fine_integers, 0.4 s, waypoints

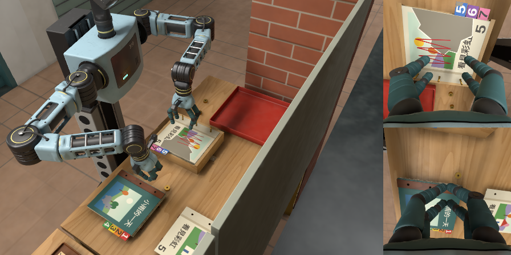R 355 -347 121, 2 18 -98, 100 -8 0, 0, tips 18 -8 131, 19 6 132, -19 7 131, -19 -8 131. L 375 -78 130, -1 -14 -99, -100 8 0, 61, tips 19 39 131, 19 -39 131, -19 -37 131, -19 39 131. Base. Camera 771 -929 1048, -28 64 -71, 94 35 -5
35466,-34659,12089,-22126,-20412,-2081,0,1817,-751,13115,1857,629,13153,-1857,657,13143,-1857,-797,13136,37467,-7779,13037,20539,-22364,1510,6143,1883,3853,13098,1857,-3909,13108,-1857,-3737,13080,-1857,3875,13127,0,0,0

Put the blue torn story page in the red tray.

33921,-25201,10824,-22240,-18707,-3744,0,1818,-355,12945,1857,-68,12900,-1857,54,12870,-1857,-254,12880,38155,547,12618,19364,-23085,1528,6173,1882,3872,13092,1857,-3882,13110,-1857,-3900,13075,-1857,3846,13129,1,-8,1
